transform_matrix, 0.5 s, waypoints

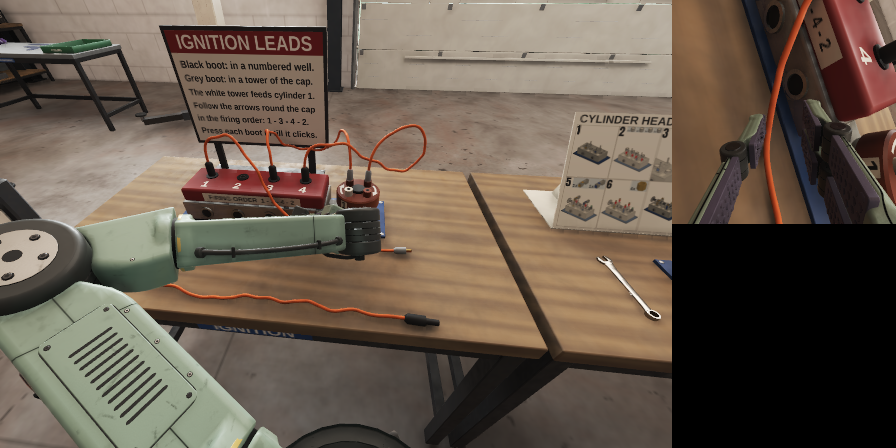R 722 112 67, 67 42 -61, 74 -30 61, 31. Base. Camera 240 9 499, 76 8 -65, 11 -99 0
matrix: -0.069 0.735 0.674 0.722 0.855 -0.304 0.420 0.112 0.514 0.606 -0.607 0.067; gripper: 0.031
base: 0.000 0.000 0.000

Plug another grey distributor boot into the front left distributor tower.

matrix: -0.001 0.952 0.306 0.724 0.985 -0.052 0.165 -0.048 0.173 0.302 -0.938 0.089
